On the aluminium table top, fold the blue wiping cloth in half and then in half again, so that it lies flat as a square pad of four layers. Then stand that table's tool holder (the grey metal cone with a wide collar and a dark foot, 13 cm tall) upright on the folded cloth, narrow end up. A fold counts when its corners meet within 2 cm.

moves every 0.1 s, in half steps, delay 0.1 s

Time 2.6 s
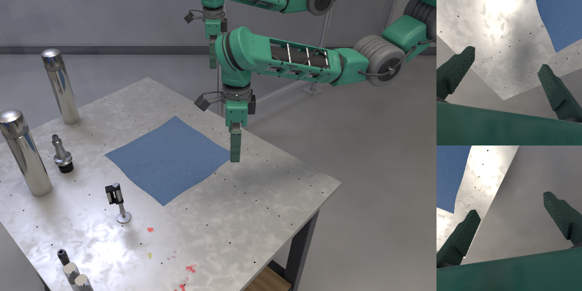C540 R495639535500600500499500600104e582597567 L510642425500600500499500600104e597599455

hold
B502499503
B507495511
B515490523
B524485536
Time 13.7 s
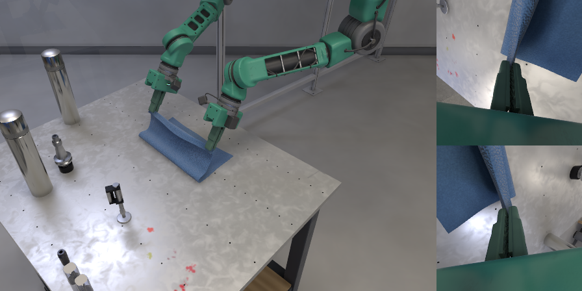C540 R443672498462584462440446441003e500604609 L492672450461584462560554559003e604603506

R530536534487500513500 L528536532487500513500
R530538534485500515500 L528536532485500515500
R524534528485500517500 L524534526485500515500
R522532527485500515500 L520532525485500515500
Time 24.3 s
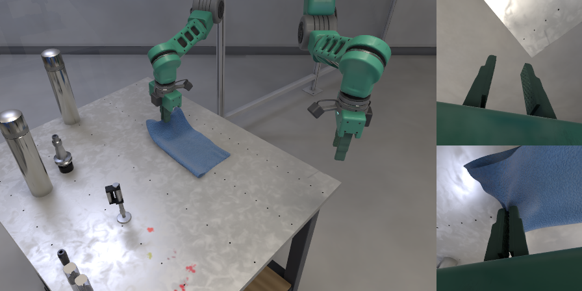C540 R457678497489599510569515429004e490612581 L573643416500600500516500599040e572603508

R539460459513500511500
R543468455513500511500
R547476453513500511500
R547486453513500511500
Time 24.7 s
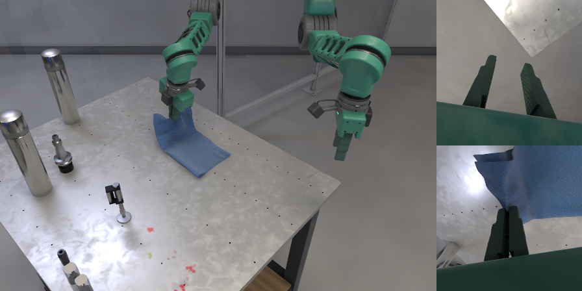C540 R464671490482597518568525431004e488610574 L573643416500600500516500599040e572603508

R549494451513500511500
R547506451511500511500
R547512453511500511500
R541516459509500509500 L500500500
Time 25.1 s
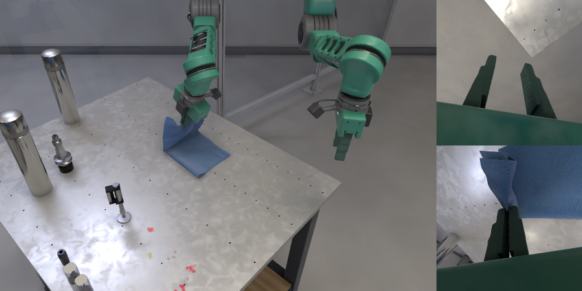C540 R474671480474593527565537434004e489608559 L573643416500600500516500599040e572603508

R534514466507500508500
R519508481504500504500
hold
hold
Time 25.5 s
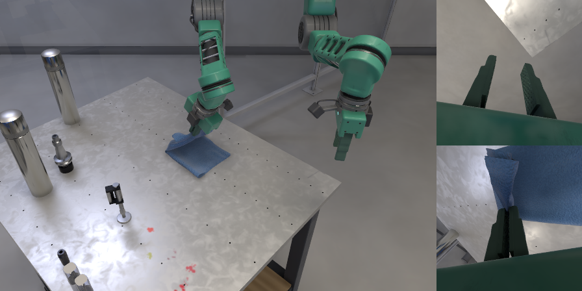C540 R480673474470590531563543435004e491606548 L573643416500600500516500599040e572603508

hold
hold
hold
hold
hold
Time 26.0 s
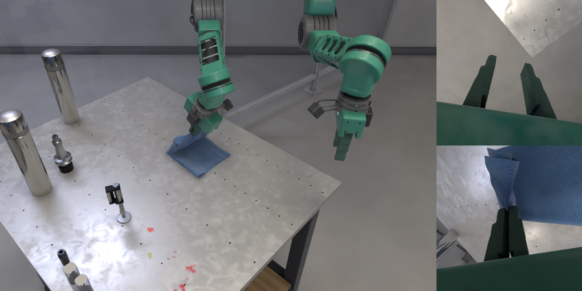C540 R479673474470590531563543435004e491606548 L573643416500600500516500599040e572603508

R509516487504500506500
R518532477511500511500
R526542468515500515500
R526540468515500515500
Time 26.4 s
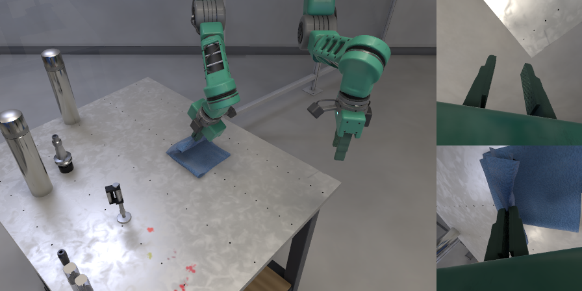C540 R482677471465587536561550438004e492605543 L573643416500600500516500599040e572603508

R522538476511500509500
R519534481504500504500
R515532485
R511532489498500500511
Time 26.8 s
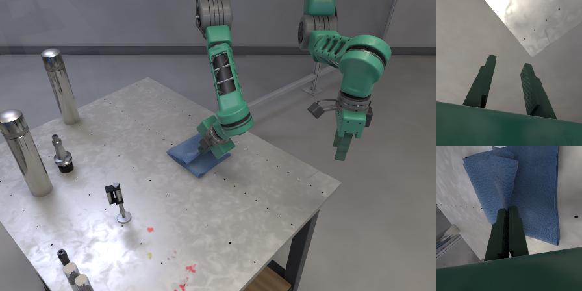C540 R486685466460582542557558442004e497599528 L573643416500600500516500599040e572603508

R506520494
R502508498
hold
hold
